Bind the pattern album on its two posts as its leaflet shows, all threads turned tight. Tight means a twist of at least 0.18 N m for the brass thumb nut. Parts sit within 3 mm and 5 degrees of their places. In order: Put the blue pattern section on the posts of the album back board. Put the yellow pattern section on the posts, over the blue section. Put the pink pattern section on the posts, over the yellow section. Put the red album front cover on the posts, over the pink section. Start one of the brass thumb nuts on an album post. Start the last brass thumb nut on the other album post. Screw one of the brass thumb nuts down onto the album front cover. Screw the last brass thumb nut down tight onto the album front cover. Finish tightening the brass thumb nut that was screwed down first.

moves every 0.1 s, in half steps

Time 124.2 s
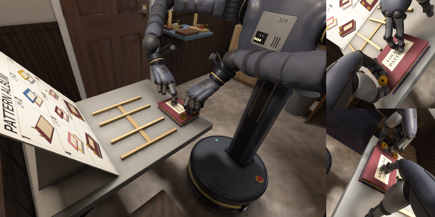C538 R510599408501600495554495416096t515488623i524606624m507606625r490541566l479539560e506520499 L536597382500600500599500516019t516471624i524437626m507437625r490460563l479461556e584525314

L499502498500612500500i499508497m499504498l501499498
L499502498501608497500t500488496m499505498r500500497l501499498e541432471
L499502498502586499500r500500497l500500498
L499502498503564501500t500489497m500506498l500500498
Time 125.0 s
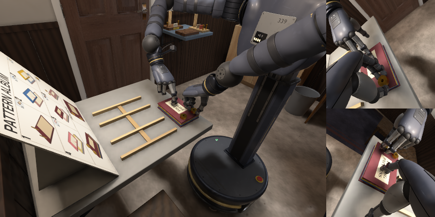C538 R510599408501600495554495416096t515488623i524606624m506608625r490541566l479539560e506520499 L536597382499600499563500423018t515471624i524438625m506438625r490459557l479459552e587494318

Rm500491504 L498500496502518499500
L498502496502518499500
L499502498499520498500m500505498r500498499
L499500498499518498500
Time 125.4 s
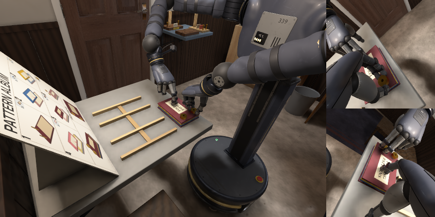C538 R510599408501600495554495416096t515488623i524606624m507607626r490541566l479539560e506520499 L536597382500600500552500415018t515471624i524438625m506437625r490457556l478458551e590505311

L499502498500518500500
L499502498500518500500e513544482
L499500498500518500500
Rm499492502 L499502498500518500500
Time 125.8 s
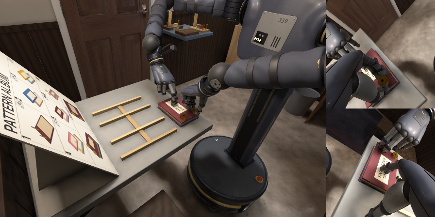C538 R510599408501600495554495416096t515488623i524606624m507607626r490541566l479539560e506520499 L536597382500600500541500409018t515471624i524438625m506437625r490457556l478458551e593513308

L497502499500518500500e507534492
L499500498499516498500
L498502496499524498500e499540498
L497502499499558498500e488570511
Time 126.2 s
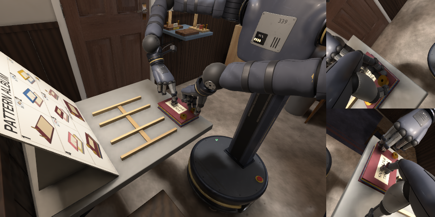C538 R510599407501600495554495416096t515488623i524606624m506606625r490541566l479539560e506520499 L536597382500600499528499404018t515470624i524438625m506437625r490457556l478458551e593521307

Rm499492503 L498502496502590499500
L498502496502606499500
L499502498500610500500e429518566
L497502499499612498500
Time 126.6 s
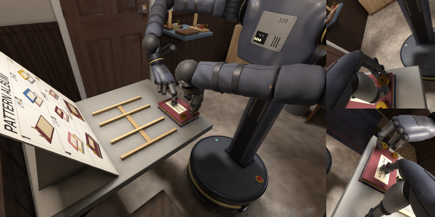C538 R510599408501600495554495416096t515488623i524606624m506607625r490541566l479539560e506520499 L536597382500600500447500415018t515471624i524438625m506437625r490457556l478458551e583532316

L499500498499612498500t500488497e433492577
Rm499491503 L499502498500612500500
L499502498500604500500e449480573
L498500496497564499500
